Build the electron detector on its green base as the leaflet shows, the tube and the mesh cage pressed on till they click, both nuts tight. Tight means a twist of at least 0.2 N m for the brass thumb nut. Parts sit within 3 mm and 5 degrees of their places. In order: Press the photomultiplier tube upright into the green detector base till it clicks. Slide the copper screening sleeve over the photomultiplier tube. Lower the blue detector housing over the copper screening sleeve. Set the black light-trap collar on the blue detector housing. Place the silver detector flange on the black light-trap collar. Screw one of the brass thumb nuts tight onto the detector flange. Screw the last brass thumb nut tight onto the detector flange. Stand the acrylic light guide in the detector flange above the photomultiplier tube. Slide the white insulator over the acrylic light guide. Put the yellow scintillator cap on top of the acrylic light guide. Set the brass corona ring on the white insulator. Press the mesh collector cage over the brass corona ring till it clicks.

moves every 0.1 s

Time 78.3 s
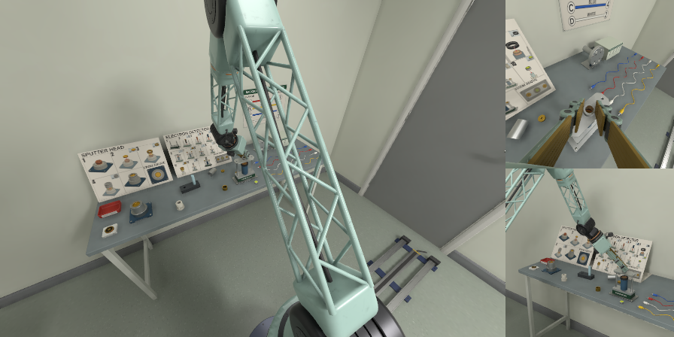C538 R484646477524575562593500463029e492484365

hold
hold
R500501500
R500503500
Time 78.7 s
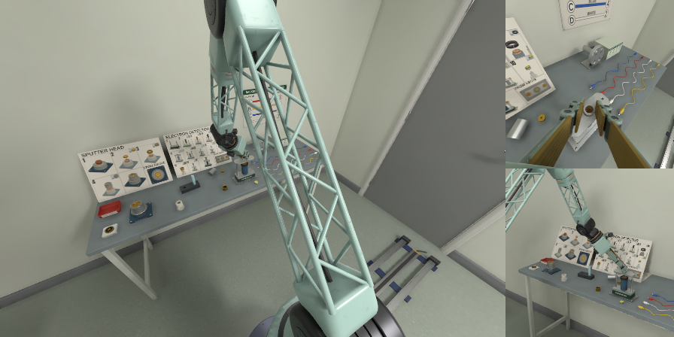C538 R484646477524575561593500464029e492484365

R500504500500499500500
R500504500
R501504500
R501505500
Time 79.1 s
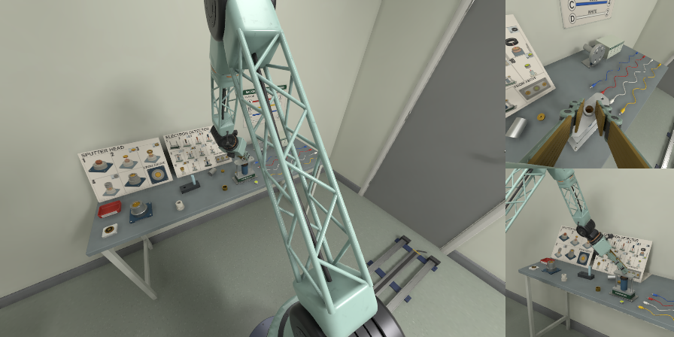C538 R485648477523575562593500464029e492485366

R500505500
R500504500
R500504500
R500504500
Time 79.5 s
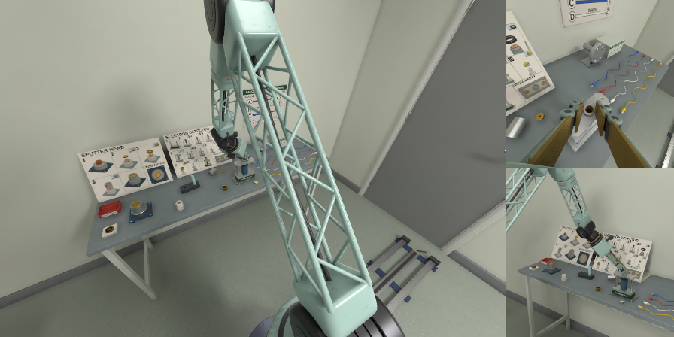C538 R484650477523575562593500464029e491486368

R500505500
R500505499
R500504499
hold
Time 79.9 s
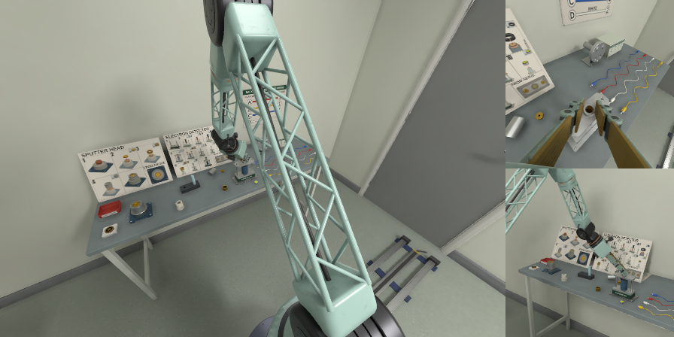C538 R484652477523575562593500464029e491488369

R500501500
hold
hold
R500500500
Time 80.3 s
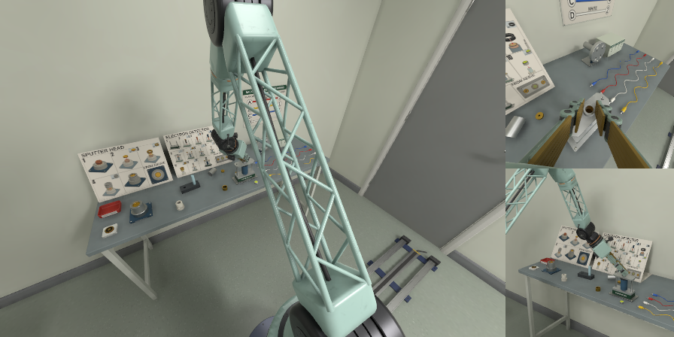C538 R484652477523575562593500464029e491488369

hold
hold
hold
R500500500500500500510
R500500500500500500509
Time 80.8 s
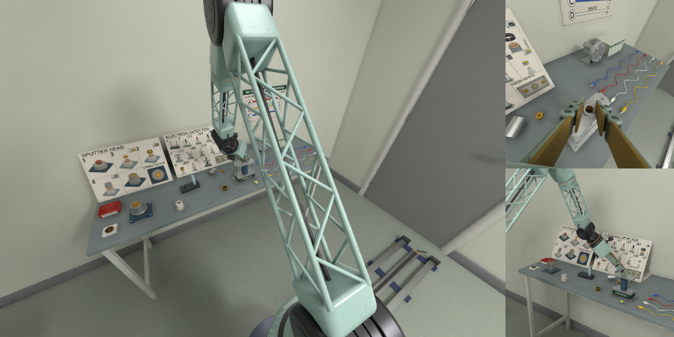C538 R484652477523575562593500464029e491488369

hold
hold
hold
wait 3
R500491500
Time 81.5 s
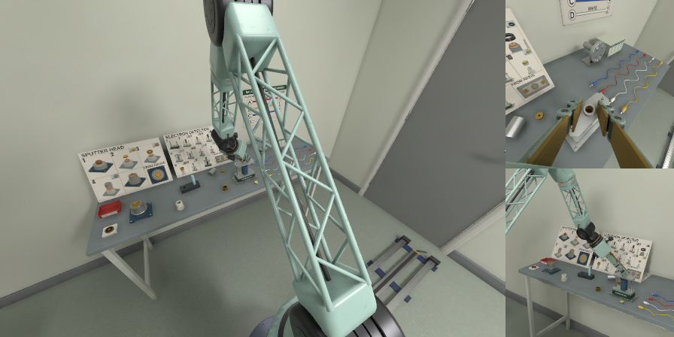C538 R484652477523575562593500464038e491488369

R499482501
R494478503500498500500
R487483506499494500510
R479494509497482498500
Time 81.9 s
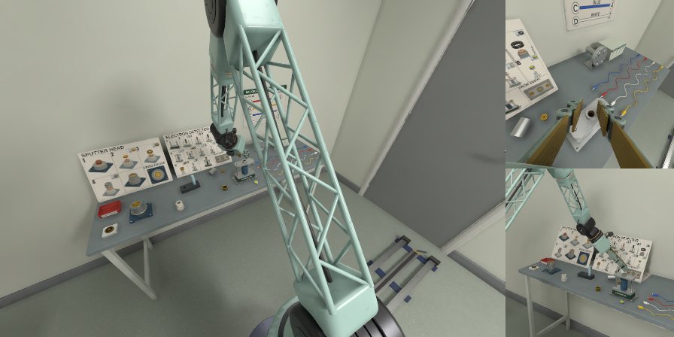C538 R482644478521575562595500468038e492483365

R474503511494469497500
R475510512492462496500
R477510510491460496500
R480509508493464497500
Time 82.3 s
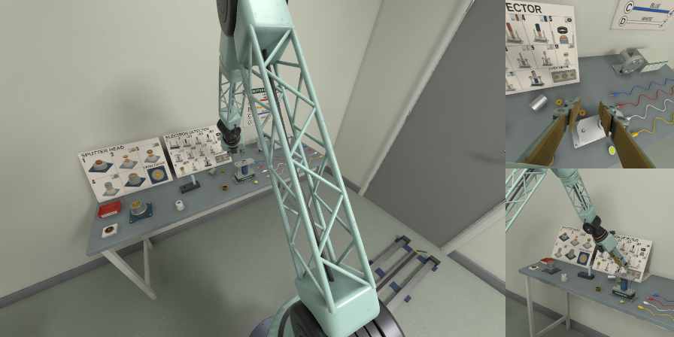C538 R472647482498581559598491515048e499484368

R483507508495469498500
R484506507495470497500
R482505510495466495500
R480507511494462493500
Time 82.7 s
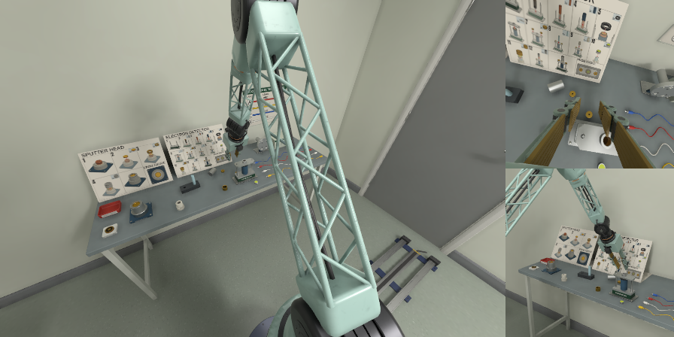C538 R465651485480586548581487558048e504487374

R479509511495460492500
R479510510496460491500
R480511508496460491500
R481513508497461489500
